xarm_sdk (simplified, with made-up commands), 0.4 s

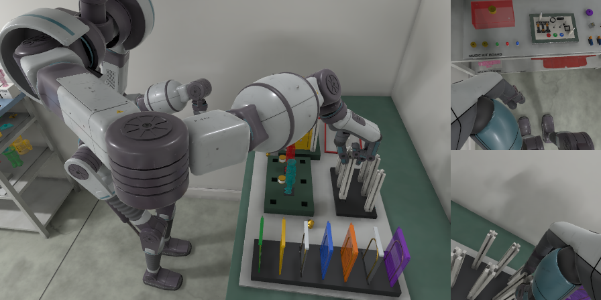R 803 -163 1037, 2 0 -100, 100 -10 2, 4, tips 21 39 153, 24 71 155, 9 54 87. L 233 135 786, -56 -50 -66, -69 -16 71, 119, tips 21 14 152, 30 -130 154, 6 -130 154. Base. Camera 600 -828 1635, -17 74 -65, 98 16 -7
right.set_servo_cartesian([802.9, -162.8, 1036.6, 178.6, 0.0, 84.5])
right.set_gripper_position(25)
right.move_thumb(21.3, 38.6, 152.9)
right.move_index(24.4, 70.7, 155.0)
right.move_middle(8.9, 54.3, 87.4)
left.set_servo_cartesian([233.1, 135.4, 786.0, 133.0, -15.2, -61.7])
left.set_gripper_position(850)
left.move_thumb(21.4, 13.5, 151.9)
left.move_index(29.9, -129.6, 153.6)
left.move_middle(5.8, -130.1, 154.5)
base.move(0.0, 0.0, 0.0)

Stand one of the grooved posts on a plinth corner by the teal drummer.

right.set_servo_cartesian([800.4, -163.7, 1126.4, 178.6, 0.1, 84.5])
right.set_gripper_position(0)
right.move_thumb(22.9, 53.9, 148.4)
right.move_index(26.7, 55.4, 149.3)
right.move_middle(9.0, 54.3, 81.5)
left.set_servo_cartesian([232.8, 135.6, 786.1, 133.0, -15.2, -61.7])
base.move(0.0, -0.1, 0.0)
